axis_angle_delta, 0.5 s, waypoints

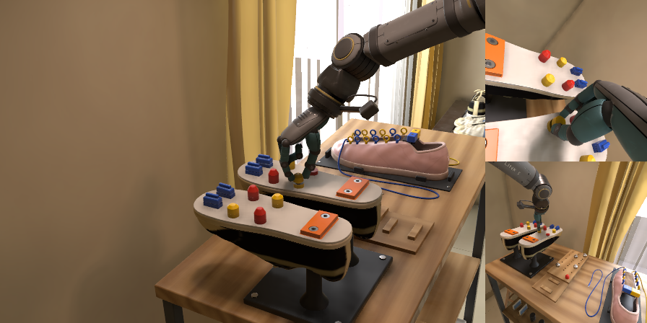R 541 79 183, 0 0 -100, 70 71 0, 4, tips 13 28 104, 13 53 105, 5 37 53. Base. Camera 142 851 612, 50 -76 -42, -85 -53 -6

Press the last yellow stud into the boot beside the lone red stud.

position: 0.0 0.0 -0.4; gripper: 0.0; thumb: 0.2 1.8 -0.7; index: 0.3 -1.8 -0.7; middle: 0.0 0.0 0.0
base: 0.0 0.0 0.0
